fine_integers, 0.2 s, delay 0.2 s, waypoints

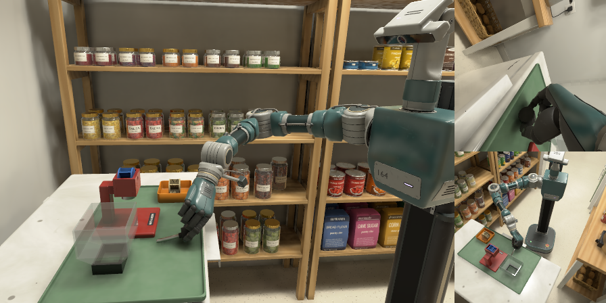R 597 -162 31, 53 -10 -84, 20 98 0, 18, tips 15 24 124, 15 69 125, 6 44 65, -9 41 57, -21 39 52. Base. Camera 776 532 470, -36 -88 -30, -93 38 2
59718,-16221,3069,2544,25566,-685,1774,1526,2353,12425,1493,6875,12531,635,4380,6530,-946,4100,5749,-2099,3933,5243,0,0,0

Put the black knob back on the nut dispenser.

59618,-16123,3363,2543,25566,-684,408,1620,3651,12130,1695,5648,12234,636,4485,6274,-954,4122,5708,-2128,4110,5096,-10,-37,7
